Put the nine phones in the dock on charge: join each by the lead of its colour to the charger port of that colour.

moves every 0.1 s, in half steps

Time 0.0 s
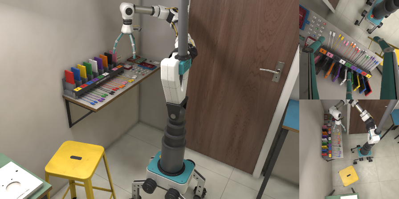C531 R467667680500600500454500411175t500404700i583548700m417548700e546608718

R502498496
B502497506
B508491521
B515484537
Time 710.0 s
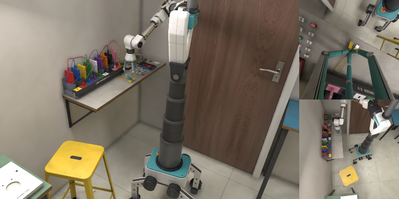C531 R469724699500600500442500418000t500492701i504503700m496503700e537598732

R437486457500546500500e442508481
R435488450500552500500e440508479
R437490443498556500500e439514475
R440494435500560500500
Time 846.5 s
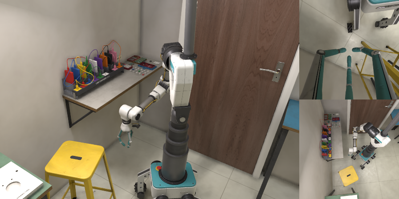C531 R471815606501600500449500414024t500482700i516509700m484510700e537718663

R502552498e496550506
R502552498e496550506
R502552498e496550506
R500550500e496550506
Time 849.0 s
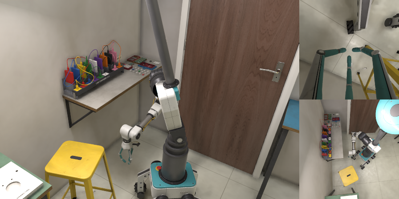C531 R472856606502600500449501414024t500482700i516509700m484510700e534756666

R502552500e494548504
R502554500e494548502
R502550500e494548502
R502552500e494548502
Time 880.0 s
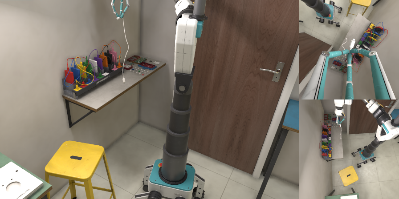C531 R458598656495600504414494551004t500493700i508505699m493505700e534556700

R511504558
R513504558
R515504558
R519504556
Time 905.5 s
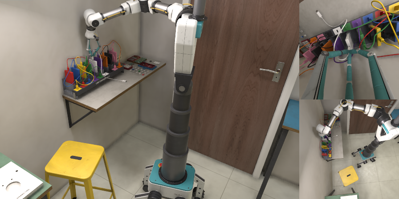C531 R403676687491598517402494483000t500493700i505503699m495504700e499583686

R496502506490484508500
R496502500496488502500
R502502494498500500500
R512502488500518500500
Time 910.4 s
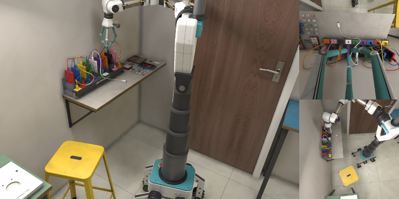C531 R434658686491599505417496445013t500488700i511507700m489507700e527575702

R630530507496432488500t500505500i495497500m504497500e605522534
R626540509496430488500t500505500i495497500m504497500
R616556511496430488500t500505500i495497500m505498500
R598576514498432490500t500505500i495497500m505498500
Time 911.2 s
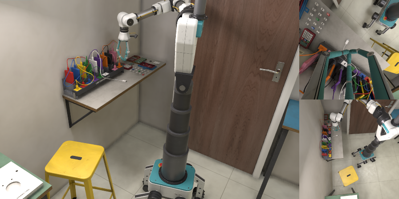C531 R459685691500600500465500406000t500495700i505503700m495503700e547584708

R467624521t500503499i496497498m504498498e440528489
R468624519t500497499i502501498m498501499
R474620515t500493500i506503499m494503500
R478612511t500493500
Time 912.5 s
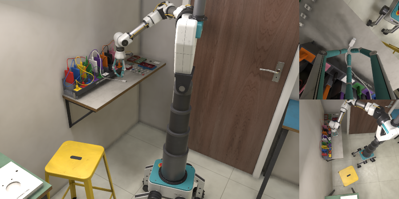C531 R452719696500600500466500406013t500487700i511506699m489506700e529596703

R498542496500484500500
R500540496500488500500
R502534496500492500500
R504528496
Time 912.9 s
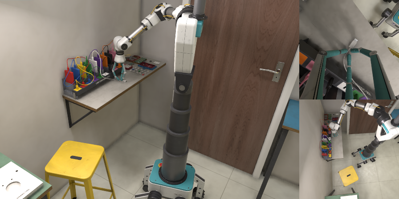C531 R452727695500600500474500403012t500487700i510506699m489506700e526599701

R502516498
hold
hold
Rt500502500i498499500m502499500
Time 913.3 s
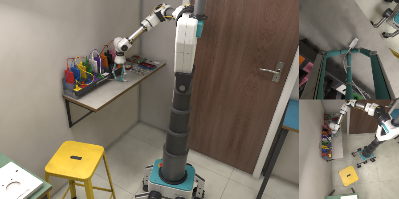C531 R451728695500600500475500403012t500487699i511506699m490506699e525600701

Rt500505500i496498500m504498500
hold
Rt500504500i496498500m504497500
Rt500505500i496498500m503497500
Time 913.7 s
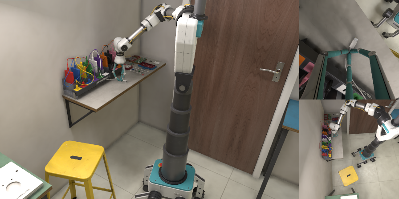C531 R451728696500600500475500403004t500491700i507504699m493504699e525600701

Ri496498500m504497500
Rt500505500i496497500m504497500
Rt500506500i495497500m505497500
Rt500507499i495496499m505496499
Rt500508499i494496499m506496499
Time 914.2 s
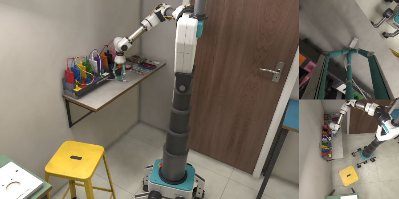C531 R451728696500600500475500403002t500492701i506504701m494504701e525600701

Rt500504499i493495499m507495499
Rt500508497i492495497m508495497
R504508494t500511496i489493495m511493495
R510500494
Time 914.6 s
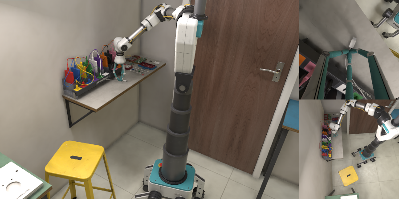C531 R451728695500600500475500403000t500492701i506503701m497503700e525600701

R514488490
R518478486
R518470488
hold
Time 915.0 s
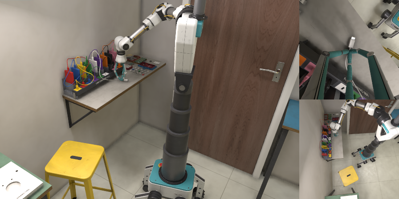C531 R454725694500600500475500403000t500493701i506503701m497504700e528598702

R506486494
hold
hold
hold
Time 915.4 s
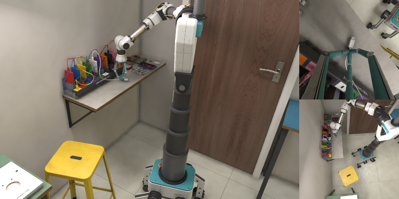C531 R454724694500600500475500403000t500493701i506503701m497504700e529598702

R510494480502502504500
R521492462504504508500
R536490435506506512500
R546488415506508516500
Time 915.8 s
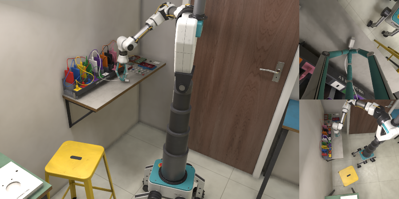C531 R457723687496600502472501404000t500493701i506503701m497504700e533597704

R554488399508508518500
R559490391509510522500
R563502387513512530500
R563518391517516540500e540550499
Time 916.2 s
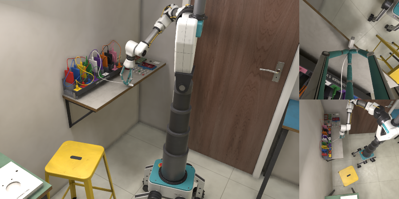C531 R466723670482598510466503406000t500493701i506503701m497504700e541600705

R556538409521516549500e528568491
R548554429525516557500e514588480
R533562449527514559500
R521562464529510561500
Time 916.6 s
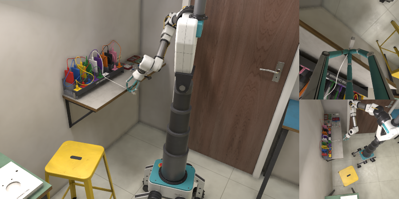C531 R472730661460588525457506410000t500493701i506503701m497504700e544614703

R509550478527506557500
R502538488521502547500
R498524494515500532500t500508497i492495496m505495497
Rt500499498i500500498m497500498
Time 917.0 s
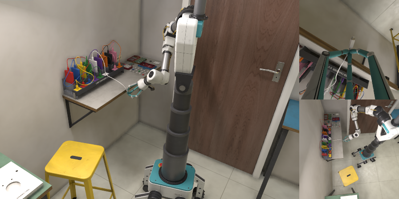C531 R471737660437568538453506412000t500493701i506504701m497504700e542629696

Rt500490499i509505499m488505500
Rt500488499i511506499m485506500
Rt500489500i510506500m488506501
Rt500496500
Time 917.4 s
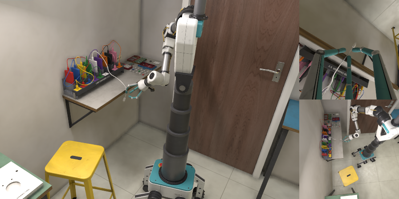C531 R471737660436567538453506412026t500480699i516510699m483510700e542631695

Rm499501500
hold
hold
hold
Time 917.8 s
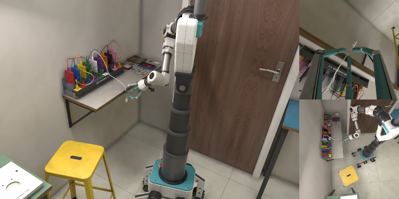C531 R471737660436567538453506412027t500480700i517510699m483510700e542631695

hold
hold
hold
hold
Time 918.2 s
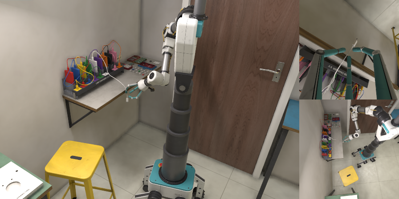C531 R471737660436567538453506412027t500480700i517510699m483510700e542631695

hold
hold
hold
R502502498498494500500i499499500
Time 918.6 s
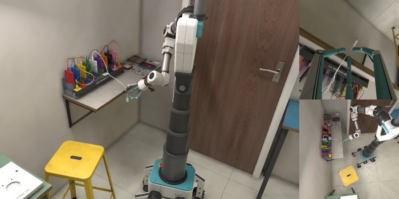C531 R471737660436567538453506412027t500480700i517510699m483510700e542631695

R502506500498486502500
R502512502496478504500e534486515
R504516504494472504500
R504520504492466506500
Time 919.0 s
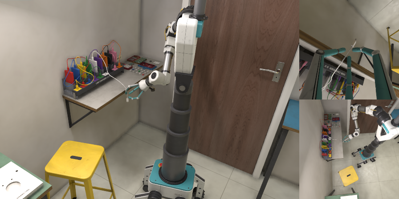C531 R470740660431567528464503407027t500480700i516509699m483510700e546629697

R506522506490462506500
R506524506490460506500
R506526506490460504500
R504524504492460504500
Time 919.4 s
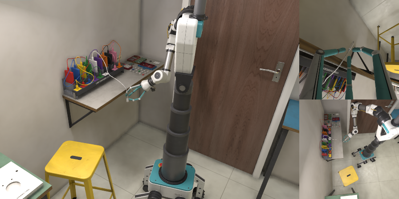C531 R470744660424565508486496401027t500480700i516509699m483510700e550625700

R504524506492464504500
R500522504492470504500
R498520504494476502500
R490518500496484500500
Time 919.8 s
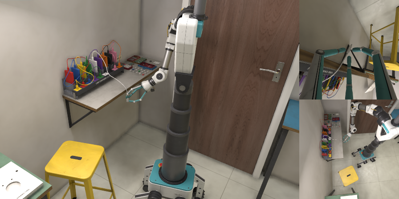C531 R470748660423563492503492400027t500480700i516509699m483510700e550624700

R484516498
R486510496500496500500
hold
hold
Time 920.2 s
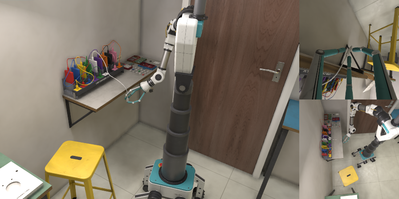C531 R468750660423563490506492401027t500480700i516509699m483510700e548625699

hold
R502498496
Rt500503500i498499500m503498500
Rt500505500i496498500m505497500
R502496498t500505500i496498500
Rt500505500i496498500m505497500
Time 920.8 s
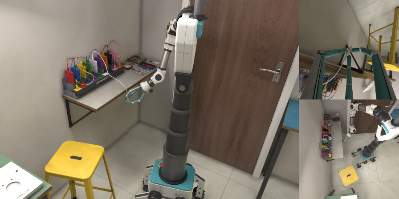C531 R468750660423563490506492401019t500484700i514508699m486508700e548625699

Rt500505500i496498500m505497500
Rt500505500i496498500m505497500
Rt500500499i496497500m501499500
Rt500500499i496497500
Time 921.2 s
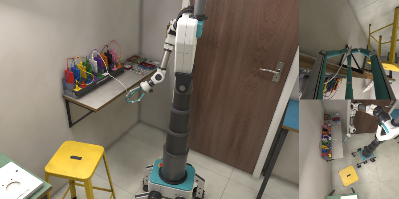C531 R468750660423563490506492401011t500487700i510506700m490506700e548625699

Rt500502499i499499499m502498499
Rt500511497i493495496m511493495
Rt500518494i485490492m519488491
Rt500521492i477485489m524485488
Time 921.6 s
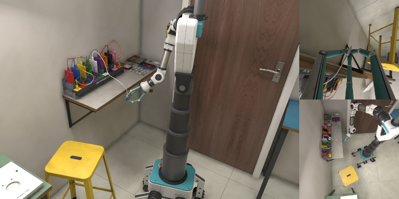C531 R468750660423563490506492401005t500489699i506506698m495506698e548625699

Ri480486490m519485490
Rt500520492
Ri482486491m517485491
hold
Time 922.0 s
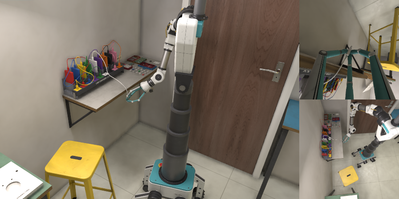C531 R468750660423563490506492401003t500489699i505505698m496505698e548625699

hold
R512482490t500522491i480484489m519483489
R522462485t500523491i479483489m520482489
R524430485500502500500e535454523
R516402486500504500500t500522491e545438527
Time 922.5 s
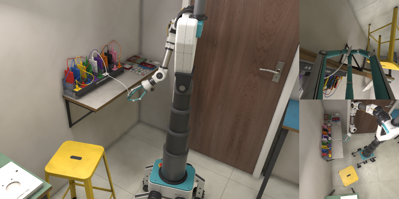C531 R470747658423563490506492401003t500489699i504505698m496505698e551621701

R506380492500506500500e555424529
R498370496502508500500i480482489m519481489e561420527
R486368506502512502500
R470372513502518502500
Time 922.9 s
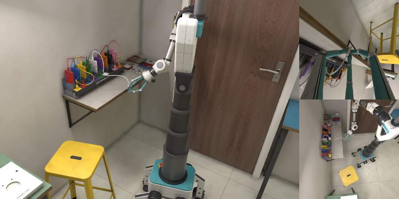C531 R471725658423564494501493400003t500489699i504504698m496504698e561609706

R445388529504526502500
R425406540504532500500
R411428552506538500500
R403444558506540500500t500523491i481482489m518481489
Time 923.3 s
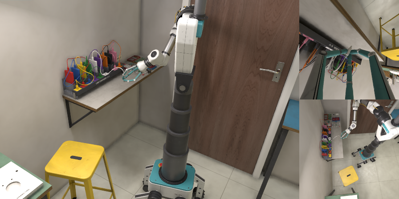C531 R460708666424564509484494401003t500489699i504504698m496504698e563604707

R399454562506542500500e436510496
R395460562506540500500e424510494
R390468563506536498500e420508492
R390478563506532498500e416508488
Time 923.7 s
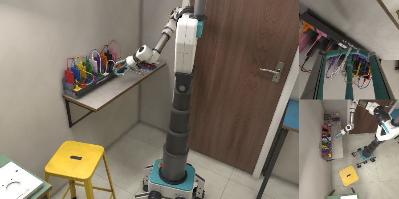C531 R442702678428564528462497407003t500489699i504504698m496504698e551605706

R395490562506528500500i482481488
R403502556504522500500i478485488m523485487
R427518540502514500500
R457530525502508500500
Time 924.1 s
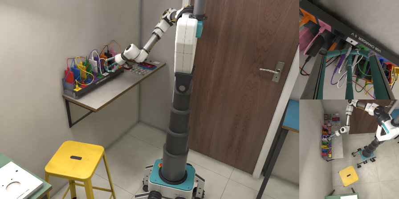C531 R426702689433563538450500413003t500489699i504505698m496505698e538608703

R482526510
hold
hold
R502498498
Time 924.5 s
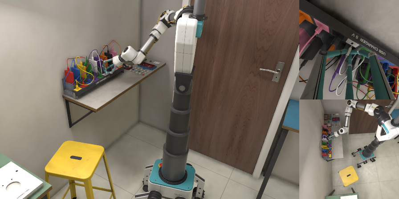C531 R423706691433563540449500414003t500489699i504505698m496505698e535610702

hold
hold
R502506498502504498500
R500512496504508498500
R500516496
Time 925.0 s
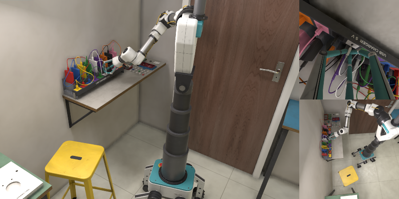C531 R423707691435563542447501415003t500489699i504505698m496505698e534611701

R500512496
R502508498502502500500
R502504498t500522491m522483487
R502502496
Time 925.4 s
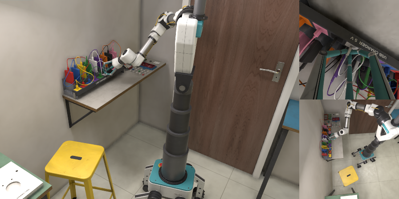C531 R423709691435563544446502416003t500489699i504505698m496505698e533613700

R504502496
Rm523484487
R502502498
R500506498
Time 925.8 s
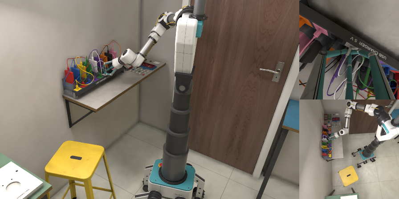C531 R423709691435562544446502416003t500489699i504505698m496505698e532613700

R500508498
hold
hold
hold
R504510496t500532485i467478479m534478478
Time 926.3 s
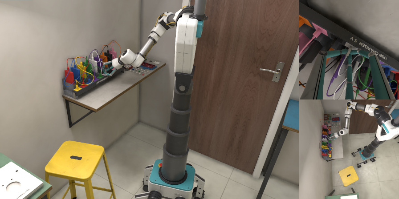C531 R423710691435562544446502416003t500489699i504505698m496505698e532613700

R504512498t500536482i462475474m540475473
R504516498t500537482i461475473
R504518496t500536483m540474473
R504520496
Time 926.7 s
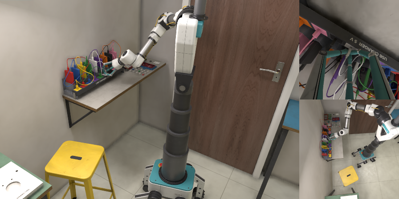C531 R423710691435562544445502416002t500491698i503505697m496505698e532614700

R506522496
R506524496
R504522496e494506496
R504526496e492504496
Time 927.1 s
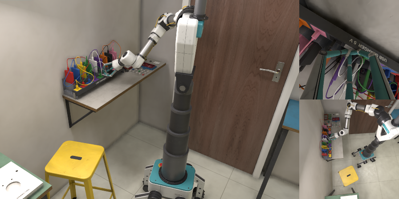C531 R423712691435561544445502416002t500490698i502505697m496505698e532615699

R504528496i463474475
hold
hold
hold
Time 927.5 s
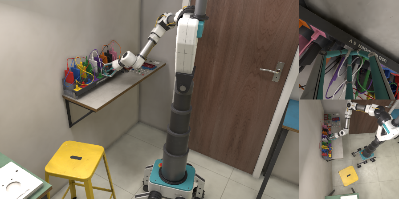C531 R423712691434561545445502416002t500490698i501505696m495505698e531614699

R504516496
R502506496t500528488i472480483m533480481
R502496496t500510496i490493495m512493495
R502490496t500499500i500501500m499500500
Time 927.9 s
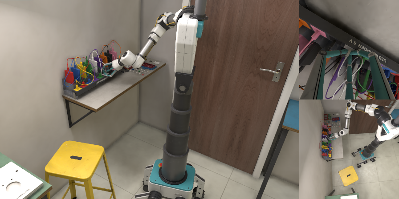C531 R423712691435562544446503416004t500489698i502506697m494505698e531614700

R502490496t500499500i501501500m499500500
R502490496t500499500m499500500
Rt500499500i501500500m499500500
Rt500497500i502501500m497501500
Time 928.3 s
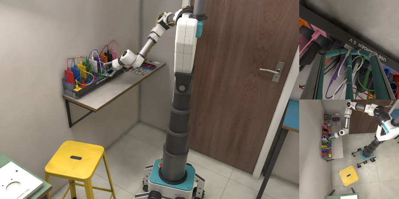C531 R423711691435563544446502416009t500486699i504507697m492507699e532613700

Rt500497499
hold
Rt500499500i505501500m496501500
R504494496t500499501i508502501m495502500
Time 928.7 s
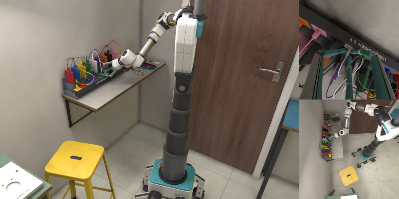C531 R423711691435563544446502416015t500484698i508508697m488508699e532613700

R512486490t500499502i508501502
R522474485t500499501i506501502m497501501
R531464479
R537460475498500498500t500497500i504501500m497501500
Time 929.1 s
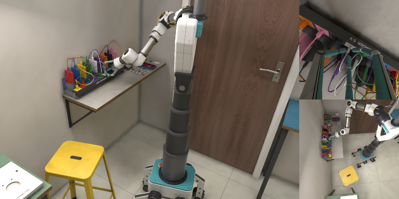C531 R427707689435563544446502416023t500482699i515509699m484509700e534612701

R545456471496500494500t500491500i508504500m493504500
R555452467492498490500
R569444462488496484500
R577436456483496478500e557444523
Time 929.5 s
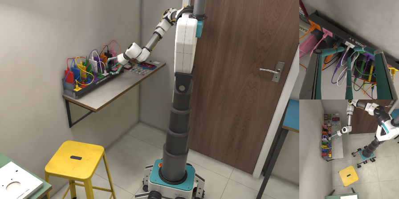C531 R436699683439569539447501415040t500474699i523513699m478513700e541607704

R577422452481496474500
R569412450479498469500
R557400449479498465500
R547392451477500463500
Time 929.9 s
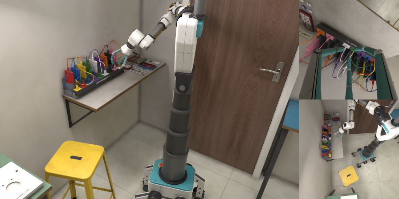C531 R448685675452583529448500415040t500474699i523513699m477513700e549597707

R537388453479498461500
R531384457479500463500
R527382457479500463500
R523382457479500463500
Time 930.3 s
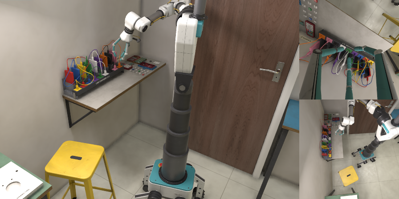C531 R454667667470594518448500415040t500474699i523513699m477513700e549588708

R521388458481500464500e472444497
R519398460481500468500e472446495
R517416468485500472500
R515436474489500478500
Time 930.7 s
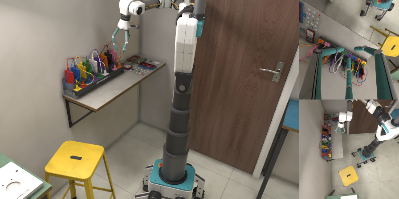C531 R458651661487599508448500414040t500474699i523513699m477513700e543580707

R510462484
R506480490496500494500
hold
hold
